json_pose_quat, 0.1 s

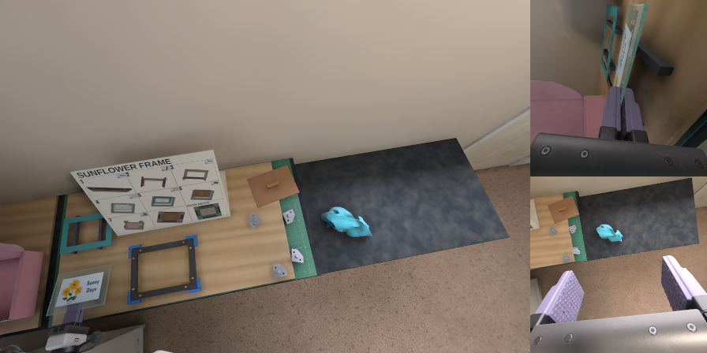R 277 -402 674, 52 12 -85, 34 -94 8, 94. L 3 584 60, 91 33 -24, -23 -9 -97, 2. Base. Head 10 68. Camera 215 9 933, 36 6 -93, 17 -99 0
{"right": {"position": [0.277, -0.402, 0.674], "rotation": [0.009, -0.944, -0.179, -0.278], "gripper": 0.094}, "left": {"position": [0.003, 0.584, 0.060], "rotation": [0.504, -0.647, 0.451, -0.353], "gripper": 0.002}, "base": [0.000, 0.000, 0.000], "head": [0.173, 1.194]}

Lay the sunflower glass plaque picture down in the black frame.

{"right": {"position": [0.277, -0.401, 0.674]}, "left": {"position": [0.005, 0.581, 0.082], "rotation": [0.495, -0.658, 0.432, -0.368], "gripper": 0.000}, "head": [0.170, 1.193]}
